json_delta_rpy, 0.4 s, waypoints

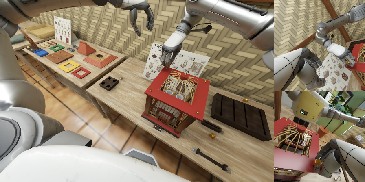R 596 -3 295, 0 0 -100, -82 58 0, 17, tips 15 32 134, 25 65 135, 7 64 135, -11 47 60. L 634 150 431, 22 -26 -94, -60 72 -34, 42, tips 14 -22 134, 25 -80 135, 7 -80 135, -11 -80 131. Base. Camera 130 25 583, 61 20 -77, 31 -95 0

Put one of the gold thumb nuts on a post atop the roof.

{"right": {"position": {"x": -0.1, "y": -1.3, "z": -6.0}, "grip": 0.03, "thumb": {"thumb_x": -2.0, "thumb_y": 16.0, "thumb_z": -5.0}, "index": {"index_x": -1.3, "index_y": -9.9, "index_z": -3.5}, "middle": {"middle_x": 0.2, "middle_y": -5.8, "middle_z": -2.2}, "ring": {"ring_x": 0.0, "ring_y": -0.6, "ring_z": 0.1}}, "left": {"position": {"x": 0.1, "y": 0.2, "z": -0.1}, "rotation": {"roll": 0.1, "pitch": -0.1, "yaw": -0.5}, "grip": 0.41, "thumb": {"thumb_x": -0.4, "thumb_y": 0.0, "thumb_z": -0.1}, "middle": {"middle_x": 0.0, "middle_y": -0.9, "middle_z": -0.1}, "ring": {"ring_x": 0.0, "ring_y": -0.6, "ring_z": 0.0}}, "base": {"forward": 0.7, "left": -0.3, "turn_left": 0.0}}
